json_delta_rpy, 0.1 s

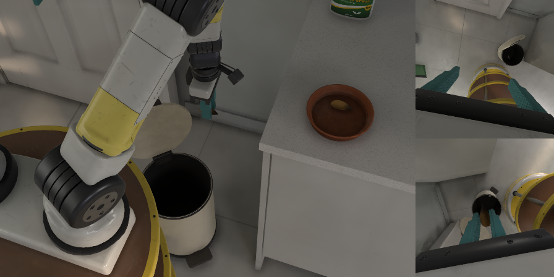R 477 -240 840, 0 0 -100, -100 -5 0, 21. L 467 211 1105, 0 0 -100, 0 -100 0, 110. Camera -260 -567 1936, 50 23 -84, 35 -94 -5

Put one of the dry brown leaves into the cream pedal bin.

{"right": {"position": {"x": -0.4, "y": 9.4, "z": -21.4}, "grip": 0.17}}
